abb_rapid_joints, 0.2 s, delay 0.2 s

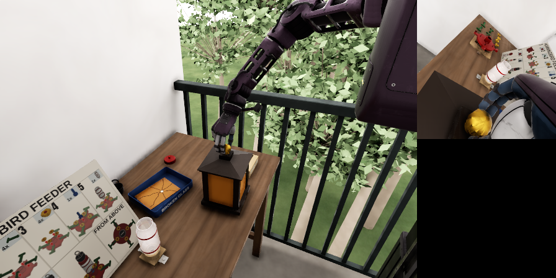R joints 82 39 -135 80 -19 26 76, 456 -154 995, 1 1 -100, 8 100 1, 33, tips 13 16 104, 20 62 105, 6 62 105, -8 35 54, -18 33 48. Torso joints 920. Base. Camera 131 436 1450, 47 -71 -53, -84 -54 -4
MoveAbsJ [81.6,39.3,-135.1,79.9,-18.9,25.9,76.1], vmax, fine, tool0;
g_MoveTo 33.4;
Set_thumb [12.9,16.1,104.5];
Set_index [19.6,62.2,105.2];
Set_middle [5.5,62.1,104.7];
Set_ring [-8.4,34.5,53.5];
Set_little [-18.3,33.2,48.1];
Set_torso [920.2];
Set_base [0.0,0.0,0.0];

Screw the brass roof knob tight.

MoveAbsJ [75.3,26.6,-125.3,55.8,-38.0,66.9,50.2], vmax, fine, tool0;
g_MoveTo 33.6;
Set_thumb [13.1,16.5,104.5];
Set_index [19.6,62.8,105.2];
Set_middle [5.5,61.3,104.6];
Set_ring [-8.4,34.3,54.7];
Set_little [-18.3,33.2,49.1];
